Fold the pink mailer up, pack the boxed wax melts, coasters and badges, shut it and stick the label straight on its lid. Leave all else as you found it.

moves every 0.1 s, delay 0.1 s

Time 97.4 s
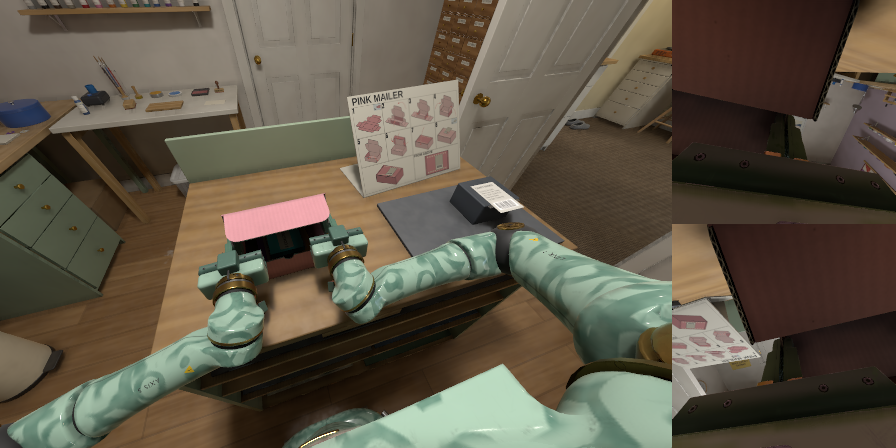C547 R494594346471508595404498471002e579580310 L444593329467508594406503467002e400596241 E482547

hold
L498501500501499500510
hold
hold
R500499500501500501500
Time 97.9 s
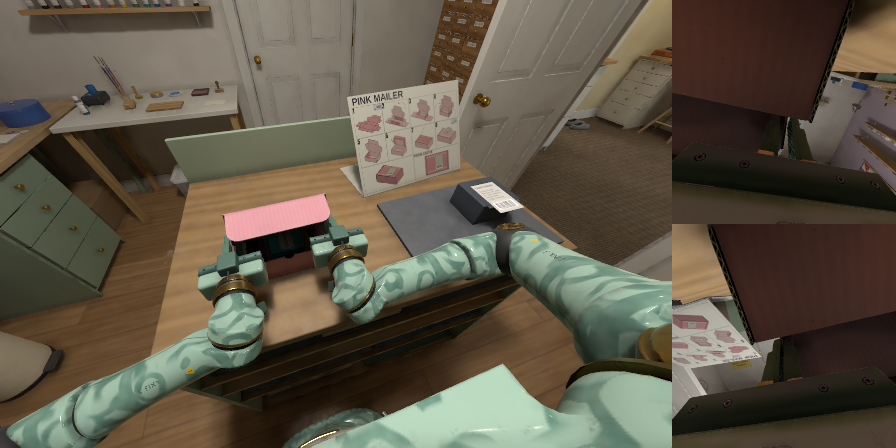C547 R494594346471508595404498471002e579580310 L444593329467507594406503466012e400596240 E482547

L501499499
L503501491
L506504482
L508505476
L507505475500499500500e504508487
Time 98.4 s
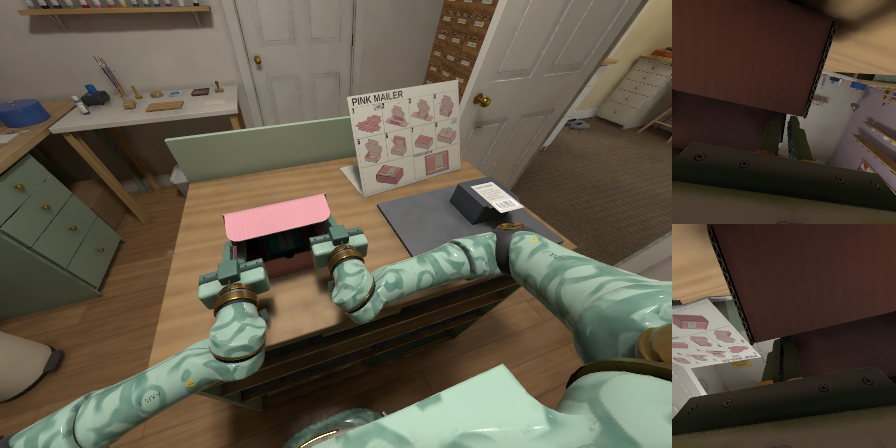C547 R494594346471508595404498471002e579580310 L446595323466507594406503466012e401599237 E482547

L493503479500492501500e506508487
L475501485500485501500e506509487
L458497503498489501500e488495493
L447493521495498502500e464474499
L448487529485512508500e443448502
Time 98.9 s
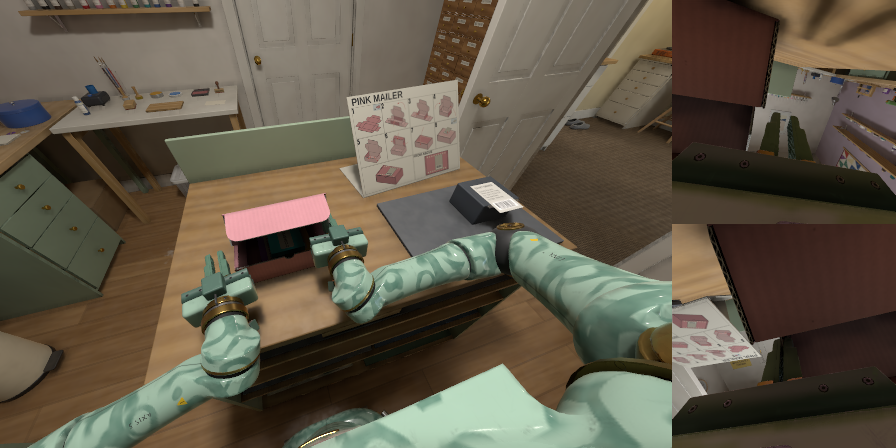C547 R494594347471508595404498471002e579580310 L431595321454509588411499454012e396596232 E482547

R500500499 L458483526473523515534e436429500
L477471517467527518500e447423504
L495460510466528518500e466428511
L509456506466528518500e481434520
L516456504467528518500
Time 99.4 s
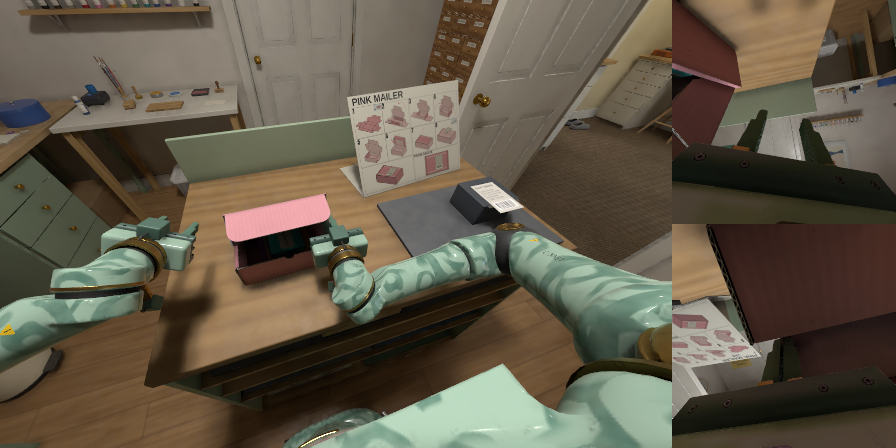C547 R494594347471508596404498471002e579580310 L421579331487550586410458510046e373560237 E482547

L525461502466529518500
L535468500465530518500
L544480498464530519500
L549492496465529519500
L554499496471524515500
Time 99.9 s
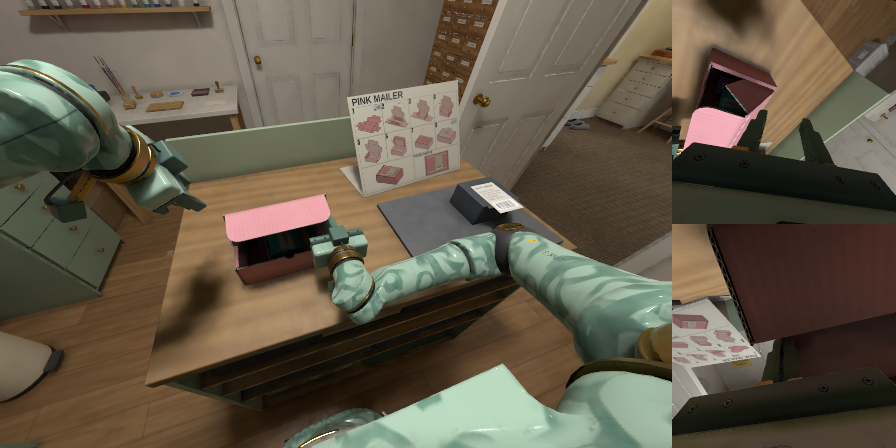C547 R494595347471508596404498471002e579580309 L440565331497590543451461578046e386533263 E482547

L559502495479518511500
L561507496488510507500
L561514498
L548523501
R500499499500500501510 L530528504500500499500
